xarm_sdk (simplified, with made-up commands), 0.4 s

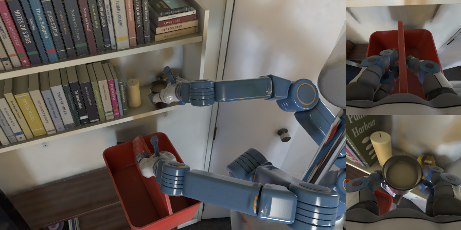R 249 473 541, 64 58 -50, 71 -70 9, 62, tips 0 -45 116, 15 42 117, -16 38 118. L 23 494 442, 71 38 -59, 47 -88 0, 2, tips 0 12 115, 15 -15 116, -15 -9 120. Camera -539 396 1182, 72 4 -69, 6 -100 0
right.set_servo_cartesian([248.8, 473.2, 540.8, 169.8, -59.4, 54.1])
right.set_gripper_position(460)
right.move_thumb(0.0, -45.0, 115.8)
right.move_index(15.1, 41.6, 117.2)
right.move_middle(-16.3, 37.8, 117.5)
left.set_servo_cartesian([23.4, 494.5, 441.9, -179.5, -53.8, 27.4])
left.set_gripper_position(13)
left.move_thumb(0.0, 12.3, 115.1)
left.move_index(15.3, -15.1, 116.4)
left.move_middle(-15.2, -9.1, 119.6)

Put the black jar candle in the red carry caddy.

right.set_servo_cartesian([210.5, 457.5, 545.1, 169.5, -58.5, 70.1])
right.set_gripper_position(346)
right.move_thumb(0.0, -32.4, 113.8)
right.move_index(15.4, 31.5, 115.4)
right.move_middle(-13.5, 28.2, 114.5)
left.set_servo_cartesian([23.2, 493.7, 443.1, -179.3, -53.9, 27.2])
left.set_gripper_position(0)
left.move_thumb(-1.0, -9.7, 96.1)
left.move_index(14.2, 2.6, 104.5)
left.move_middle(-9.2, 8.0, 108.5)
